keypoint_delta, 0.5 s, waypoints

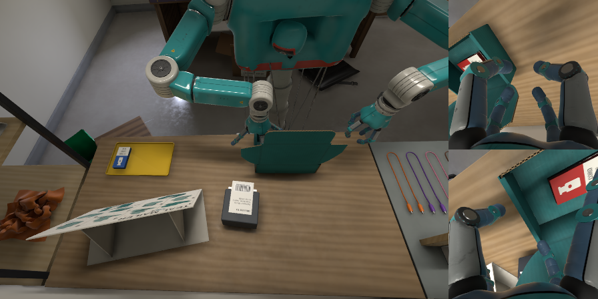R 71 685 463, 0 100 0, 26 0 -96, 62, tips 0 -38 123, 93 0 111, 0 38 123, -92 0 112. L 397 637 432, -21 98 0, 94 20 26, 40, tips 0 26 123, 27 0 123, 0 -27 123, -27 0 123. Base. Camera 810, -6 85 52, 100 7 0

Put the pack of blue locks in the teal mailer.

R308501512464499487536500516t500500500i504500496m500500500r496500496 L500500500t500501500i500500500m500500500r500500500 B500500500
